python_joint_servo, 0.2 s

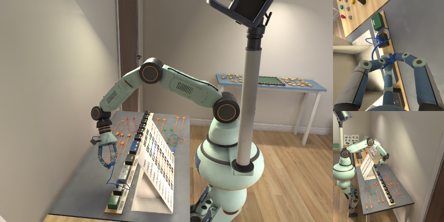R joints 2 56 78 32 67 31, 509 101 110, -32 50 -80, 50 -63 -59, 10, tips 0 -7 146, 23 14 148, -4 2 146. Torso joints 313. Base. Camera 191 1072 843, 6 -91 -41, -100 -8 4
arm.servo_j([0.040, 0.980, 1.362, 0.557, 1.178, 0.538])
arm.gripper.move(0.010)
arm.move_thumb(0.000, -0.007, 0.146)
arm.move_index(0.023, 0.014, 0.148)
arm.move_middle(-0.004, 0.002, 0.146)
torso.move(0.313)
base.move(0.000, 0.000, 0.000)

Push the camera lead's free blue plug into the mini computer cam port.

arm.servo_j([0.043, 1.015, 1.287, 0.487, 1.326, 0.849])
arm.gripper.move(0.000)
arm.move_thumb(0.000, -0.001, 0.143)
arm.move_index(0.010, 0.006, 0.142)
arm.move_middle(0.005, -0.003, 0.141)
